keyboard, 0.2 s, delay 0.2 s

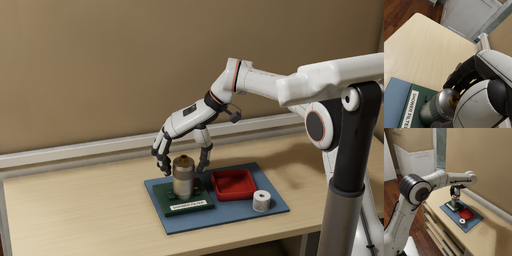R 6 974 1407, 1 100 -2, -100 1 -5, 66, tips 22 23 176, 30 110 178, 5 110 178, -18 110 173, -39 114 155. Base. Camera 1095, 1 52 86, 100 -3 0

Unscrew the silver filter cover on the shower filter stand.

> w1 e12 x1
